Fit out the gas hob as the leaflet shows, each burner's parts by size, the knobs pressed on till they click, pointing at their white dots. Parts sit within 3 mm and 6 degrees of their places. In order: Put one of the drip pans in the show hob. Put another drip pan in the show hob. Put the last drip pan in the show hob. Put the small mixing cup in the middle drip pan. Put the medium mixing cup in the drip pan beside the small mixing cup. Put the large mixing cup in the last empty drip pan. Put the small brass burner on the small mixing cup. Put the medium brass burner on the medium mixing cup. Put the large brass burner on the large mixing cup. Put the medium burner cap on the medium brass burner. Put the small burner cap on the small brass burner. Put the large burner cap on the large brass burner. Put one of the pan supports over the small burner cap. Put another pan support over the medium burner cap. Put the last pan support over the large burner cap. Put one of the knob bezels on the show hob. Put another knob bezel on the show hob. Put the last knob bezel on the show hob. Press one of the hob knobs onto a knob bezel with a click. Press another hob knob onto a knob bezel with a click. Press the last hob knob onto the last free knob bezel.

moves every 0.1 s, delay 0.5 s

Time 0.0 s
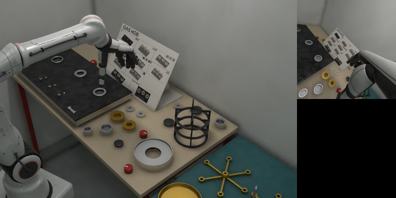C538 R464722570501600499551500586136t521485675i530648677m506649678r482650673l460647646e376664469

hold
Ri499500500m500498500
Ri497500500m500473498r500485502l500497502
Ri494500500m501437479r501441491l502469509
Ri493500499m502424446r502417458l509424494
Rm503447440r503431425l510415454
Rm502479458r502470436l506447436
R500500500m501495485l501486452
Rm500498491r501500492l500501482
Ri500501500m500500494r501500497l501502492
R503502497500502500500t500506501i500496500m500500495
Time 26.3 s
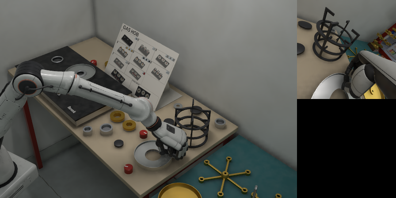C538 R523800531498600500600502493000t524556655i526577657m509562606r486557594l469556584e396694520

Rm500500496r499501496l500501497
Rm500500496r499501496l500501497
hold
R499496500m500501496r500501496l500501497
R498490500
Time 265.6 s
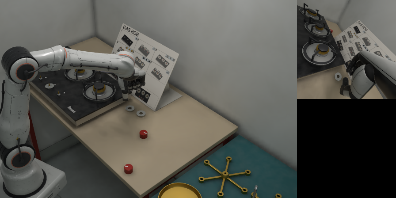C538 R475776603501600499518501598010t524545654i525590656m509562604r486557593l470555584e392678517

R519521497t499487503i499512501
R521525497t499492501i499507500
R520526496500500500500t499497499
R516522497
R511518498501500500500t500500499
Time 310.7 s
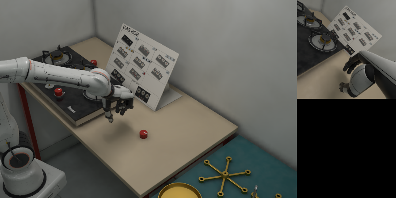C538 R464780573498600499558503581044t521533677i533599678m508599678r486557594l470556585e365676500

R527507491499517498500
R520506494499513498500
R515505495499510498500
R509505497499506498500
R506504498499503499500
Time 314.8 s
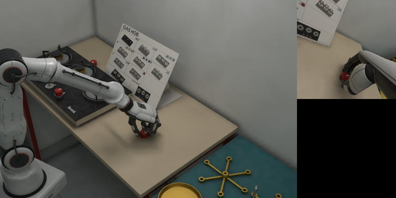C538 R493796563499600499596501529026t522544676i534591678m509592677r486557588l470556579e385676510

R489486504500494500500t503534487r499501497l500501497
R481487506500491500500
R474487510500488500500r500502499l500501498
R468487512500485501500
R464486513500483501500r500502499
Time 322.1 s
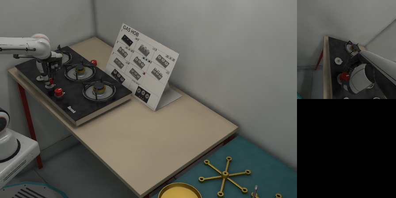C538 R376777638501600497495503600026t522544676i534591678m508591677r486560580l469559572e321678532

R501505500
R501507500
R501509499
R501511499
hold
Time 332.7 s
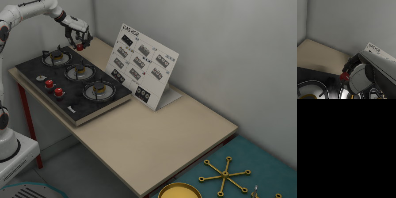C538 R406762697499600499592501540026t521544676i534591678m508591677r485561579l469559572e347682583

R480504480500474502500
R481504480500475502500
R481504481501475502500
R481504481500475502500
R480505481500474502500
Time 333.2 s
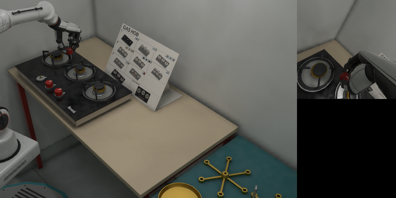C538 R394762686500600498558501582026t521544676i534590678m508591677r485561579l469559572e341676563

R479505480500473502500
R478506479499472502500
R478506480499472502500
R479507480499473502500
R480507480499474502500
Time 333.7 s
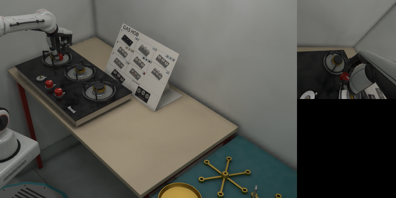C538 R383765675502600498513502599026t521544676i534590677m508591677r485561579l469559572e338675553

R481507482499476502500
R484507485499479502500
R487506487498483501500
R490506490498487501500
R493505494499491502500
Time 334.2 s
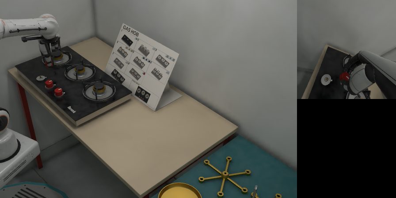C538 R371769664503600499462502592026t521544676i534590677m508591677r485561579l469559572e337675551

R496504496499494502500
R498502497499497501500
R499501498
hold
hold
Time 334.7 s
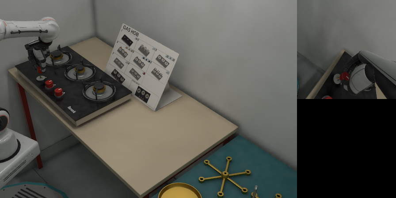C538 R363773656503600499430503571026t521544676i534590677m508591677r485561579l469559572e338675553

hold
hold
hold
hold
hold
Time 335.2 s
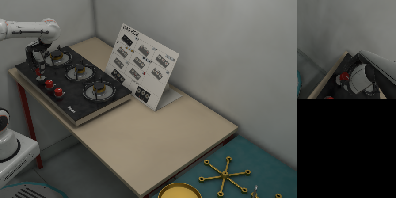C538 R362774655502600498427503568026t521544676i534590677m508591677r485561579l469559572e338675553

hold
R500501499500499500500
R501503499500497500500
R501504498500497500500
R501505498
R500505499
R500505500
R500505499
R500505499
R500505500
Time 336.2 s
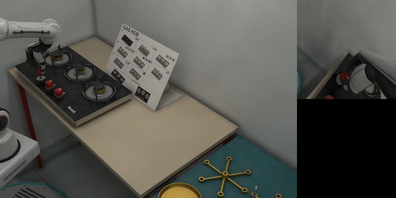C538 R362775655502600498425503566026t521544676i534590677m508591677r485561579l469559572e339675555

R500505500
R500505499
R500505499
R500505499
R501506499
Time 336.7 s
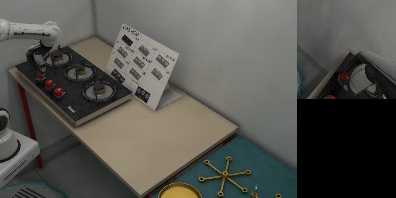C538 R362778655502600498425503566026t521544676i534590677m508591677r485561579l469559572e340676556

R501509499
R500510499
Rt504534488m500484494
hold
hold
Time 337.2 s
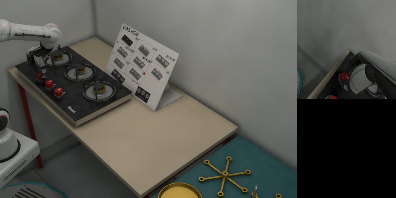C538 R362780655502600498425503566025t521544676i534590677m508591677r485561579l469559572e340676556

R500503499
R500499499t502526491i498487496m500488496
Rt501509498i499495499m500496499
Rt500499500i500501500m500500499
Rt500499500i500501500m500501500
R501500499t500499500i500502500m500501500
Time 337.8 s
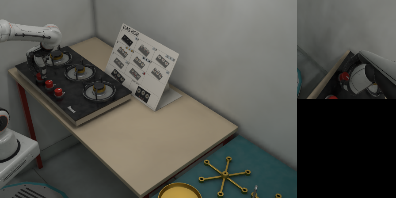C538 R362781655502600499425502566025t521544676i534590677m509591677r485561579l469559572e340676557

Rt500499500i500502500m500502500
Rt500497500i500504500m500504500
Rt500496500
Ri500502500r500499502l500499502
Rt500498500l500500504
Rt500498500i499501500r501497508l500497507
Rr501498505l500499504
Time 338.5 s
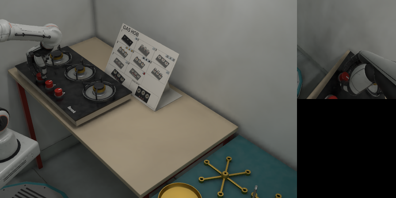C538 R362781655502600498425503566031t521541676i534593678m509594677r485561579l469559572e340676556

Rm500500501r500496506l501498507
Rr500498505l502498504
Rr500498504l502498504
Rr500500503l501500502
Rr500501502
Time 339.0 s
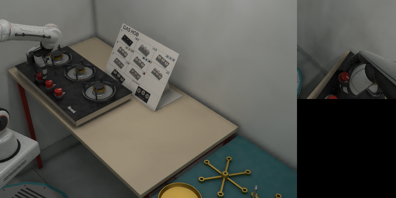C538 R362781655502600498425503566039t521537676i534596678m509597677r486559583l468558576e340676557

Rl500500501
R500500500r500501502
hold
hold
hold
R500490499
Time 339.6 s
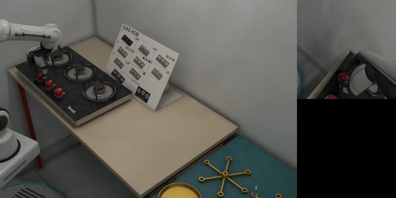C538 R362781655502600498425503566040t521536676i534597678m509597678r486556592l470556584e340676556

R500480499t500497500i500504500m500504500
R499469495t500491500i500509500m500509500
R498461491t500486501i500514501m500514500
R497454488t500483500i500516500m500516500
R496451486t500485500i500514500m500514500
R496455486
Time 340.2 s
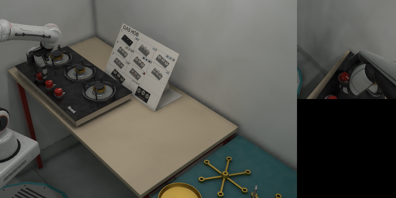C538 R362779655502600498425503566040t521536676i534597678m509597678r486557594l470555585e340676556

R497462488
R498470490
R498477493
R499485496
R499491497
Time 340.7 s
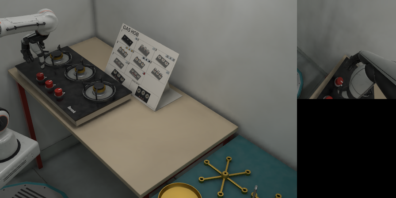C538 R361758650502600499425502566079t521517677i534617678m509617678r486557594l470555585e334675546

R500495498
hold
R500499499
hold
R500500499500499500500
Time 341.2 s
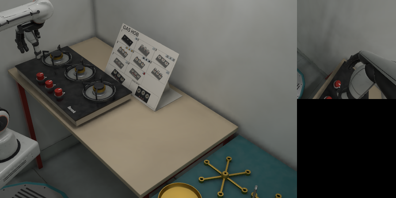C538 R359743646502600499425503566086t521513677i534620678m509620678r486557594l470555585e331676542

hold
hold
hold
hold
hold
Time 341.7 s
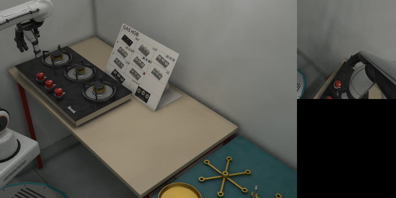C538 R359741645502600498425503566086t521512677i534620678m509620678r486557594l470555585e331676541

hold
hold
hold
hold
hold
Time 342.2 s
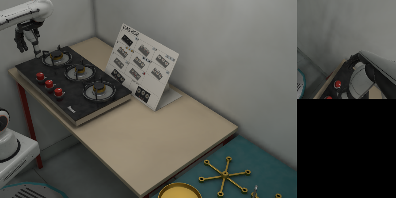C538 R359742645502600498425503566086t521512677i534620678m509620678r486557594l470555585e331676542

hold
hold
hold
hold
hold
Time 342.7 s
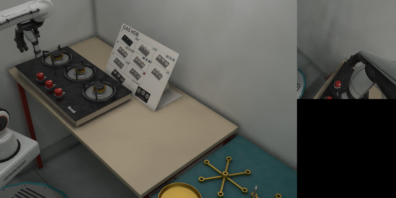C538 R359742645502600498425503566086t521512677i534620678m509620678r486557594l470555585e331676542

done
